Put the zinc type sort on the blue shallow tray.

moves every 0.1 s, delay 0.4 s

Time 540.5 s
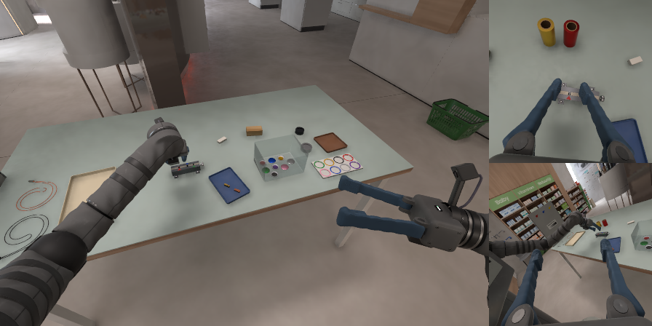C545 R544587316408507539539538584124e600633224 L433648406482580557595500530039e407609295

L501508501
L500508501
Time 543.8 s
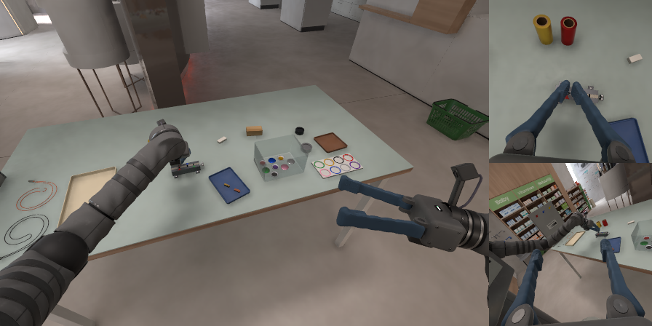C545 R544587316408507539539538584124e600633224 L437647405483580558596500528005e408609296

L561510482499512499500
L554515484499510499500
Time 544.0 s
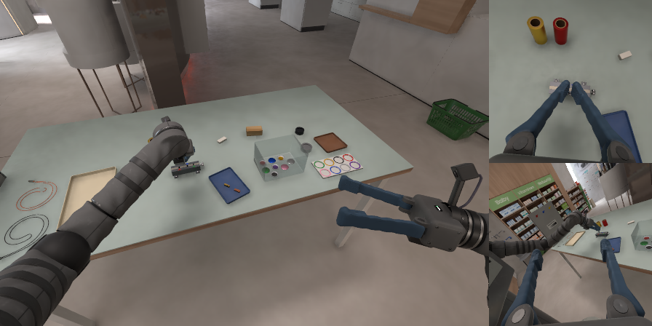C545 R544587316408507539539538584124e600633224 L444645403486580558597500523005e411609296

L546519487500509499500
L534521490500507500500
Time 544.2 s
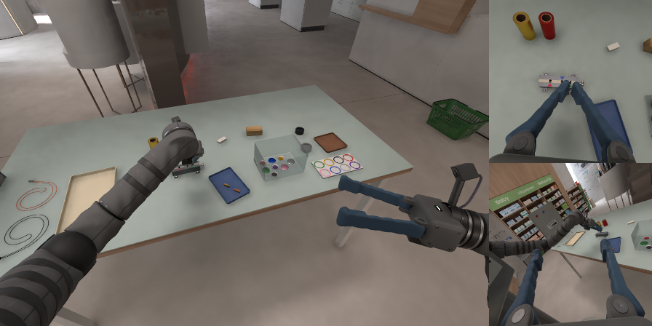C545 R544587316408507539539538584124e600633224 L453645401489580558598500518005e414611296

L523520494
L513514496
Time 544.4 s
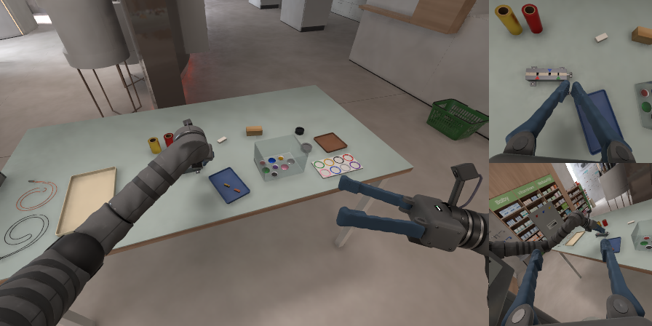C545 R544587316408507539539538584124e600633224 L463646398493581559599500512005e417612296

hold
L502503499
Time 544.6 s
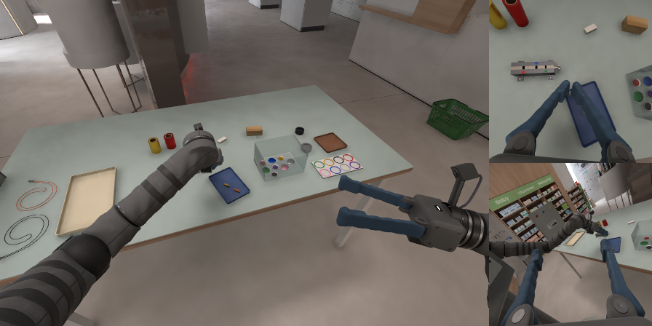C545 R544587316408507539539538584124e600633224 L470649396496581559600500507005e419613296

hold
hold
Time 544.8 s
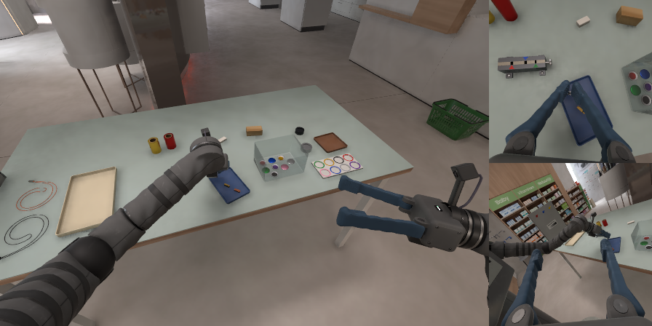C545 R544587316408507539539538584124e600633224 L473652395497581559600500505005e421614295

hold
L500503500
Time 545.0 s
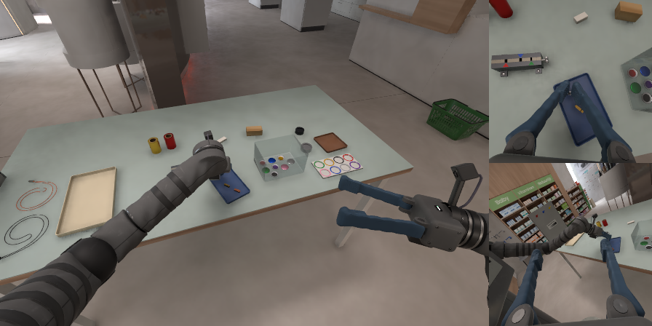C545 R544587316408507539539538584124e600633223 L474653394497581559600500504005e421614295

L500505500
L500507500
L500508500
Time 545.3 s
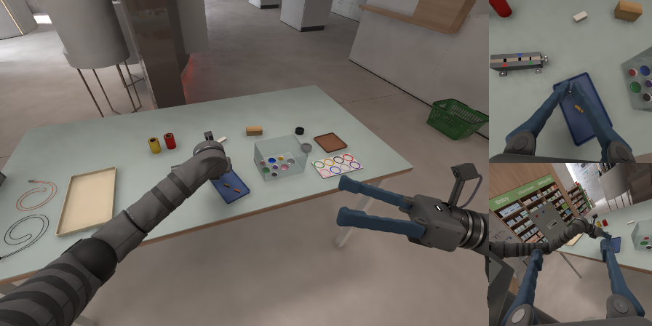C545 R544587316408507539539538584124e600633223 L474654394497581559600500504005e421614295

L500508500
L500508500
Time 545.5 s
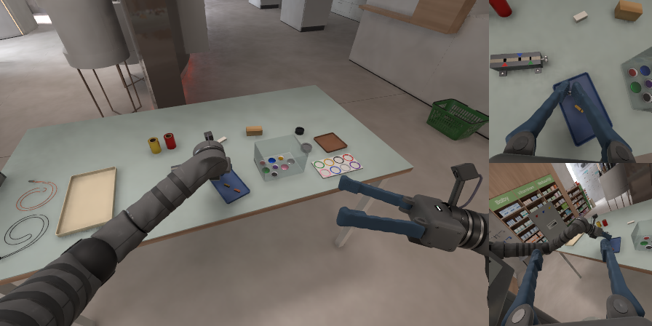C545 R544587316408507539539538584124e600633223 L474654394497581559600500504005e421615295

L500508500
L500500500
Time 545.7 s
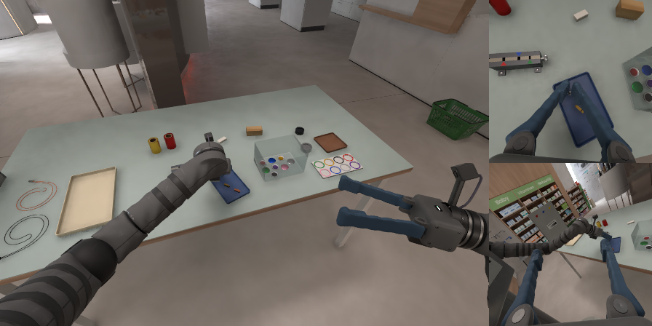C545 R544587316408507539539538584124e600633223 L474655394497581559600500504005e421615295

hold
hold
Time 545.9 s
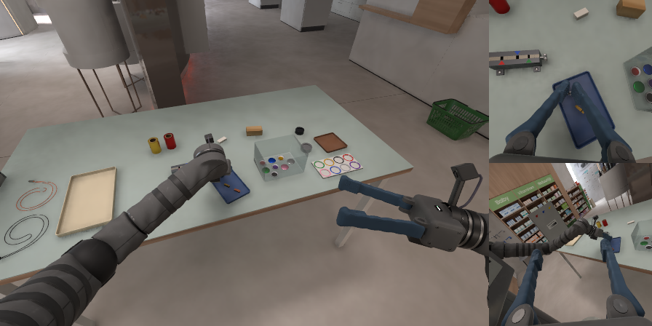C545 R544587316408507539539538584124e600633223 L474656394497581559600500504005e421615294

hold
hold
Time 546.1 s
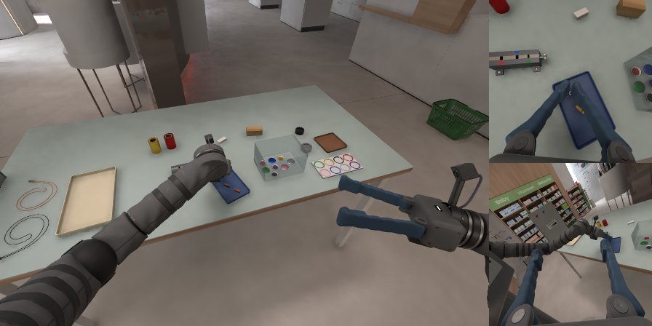C545 R544587316408507539539538584124e600633224 L474656395497581559600500504005e421615295

hold
L500500500500500500524
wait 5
L500499500
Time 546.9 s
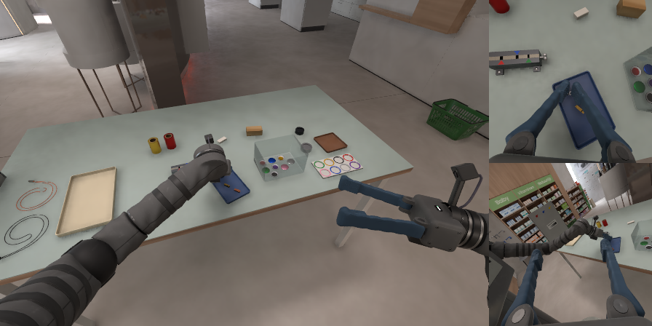C545 R544587316408507539539538584124e600633223 L474656394497581559600500504005e421615295

L500493499
L500484499500500500515
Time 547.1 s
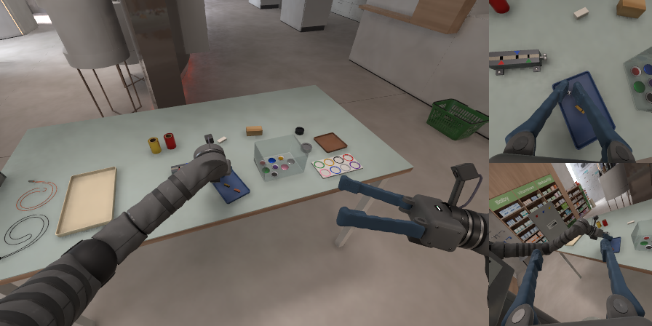C545 R544587316408507539539538584124e600633223 L474656394497581559600500504029e421615295

L500471495
L500461491500500500516
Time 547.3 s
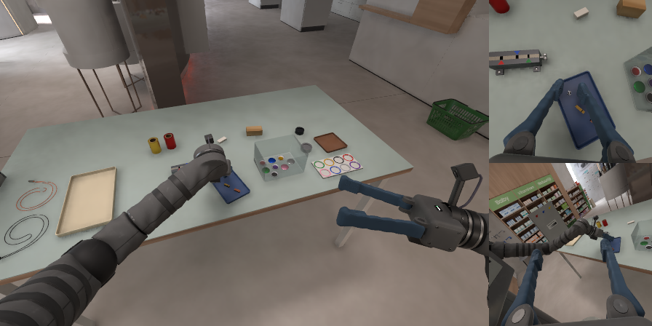C545 R544587316408507539539538584124e600633223 L474656394497581559600500504030e421615295

L500455485
L501454481500500500516
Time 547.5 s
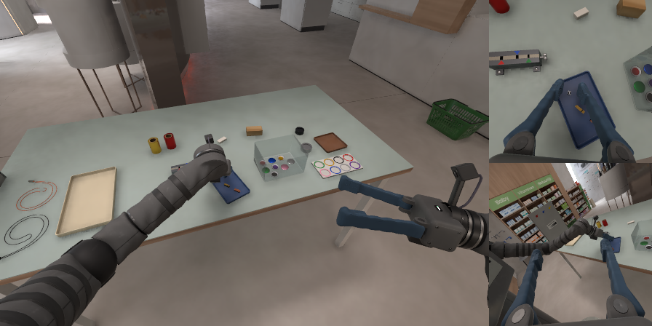C545 R544587316408507539539538584124e600633223 L474656394497581559600500504035e421615295

L500460481
L500468482
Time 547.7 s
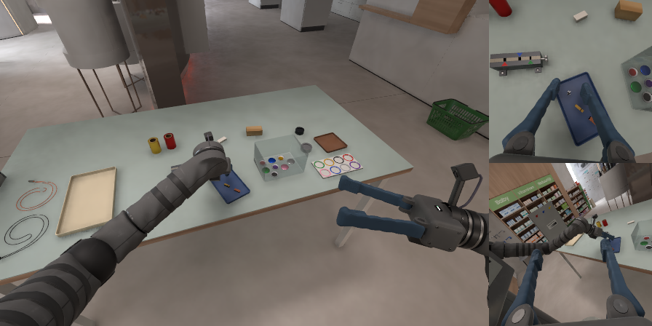C545 R544587316408507539539538584124e600633223 L474651394497581559600500504050e420614295

L500480488
L500489493
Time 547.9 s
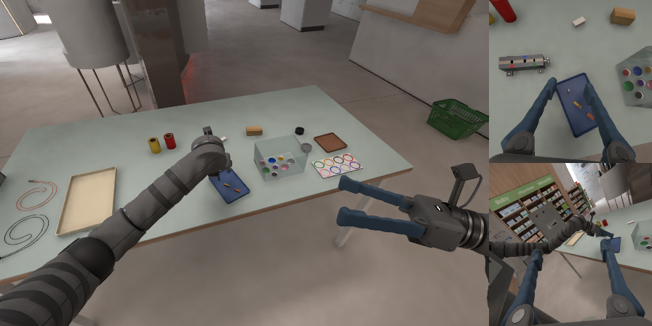C545 R544587316408507539539538584124e600633223 L475644391498581559600500504065e419614295

hold
hold
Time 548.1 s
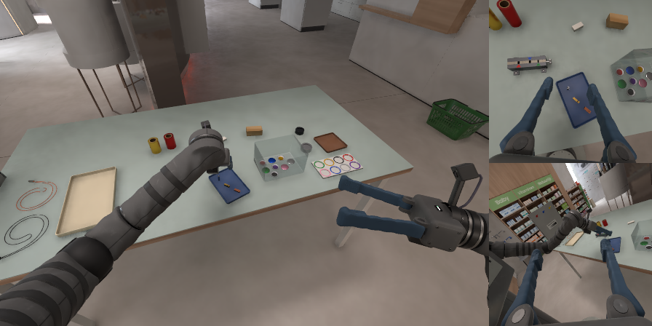C545 R544587316408507539539538584124e600633224 L475638388498580559600500504075e419613295

hold
hold
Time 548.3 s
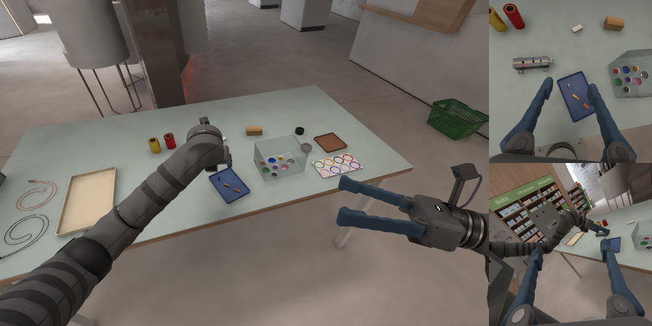C545 R544587316408507539539538584124e600633224 L475634386498581559600500504075e419613295

hold
hold
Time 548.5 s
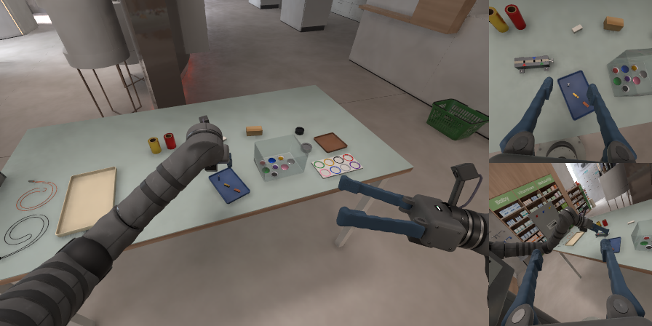C545 R544587316408507539539538584124e600633223 L475634386498581559600500504075e419613296

hold
hold
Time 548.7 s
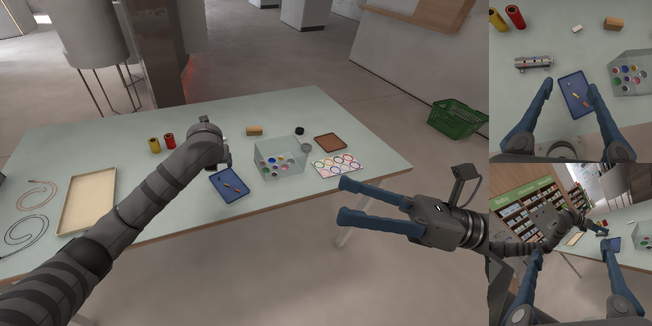C545 R544587316408507539539538584124e600633223 L475634386498581559600500504075e419613296

hold
hold
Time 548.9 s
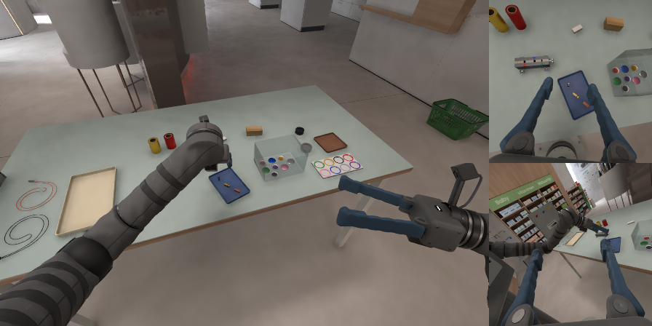C545 R544587316408507539539538584124e600633223 L475634386498581559600500504075e419613296

hold
hold
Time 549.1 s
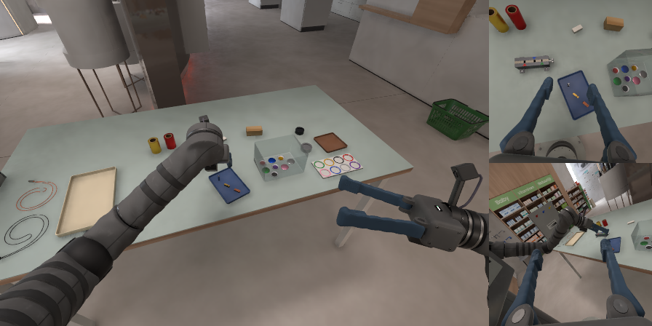C545 R544587316408507539539538584124e600633223 L475634386497581559600500504075e419613296

hold
hold
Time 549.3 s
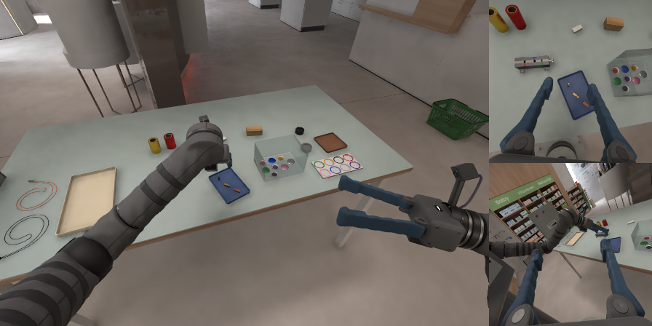C545 R544587316408507539539538584124e600633223 L475634386497581559600500504075e419613296

done
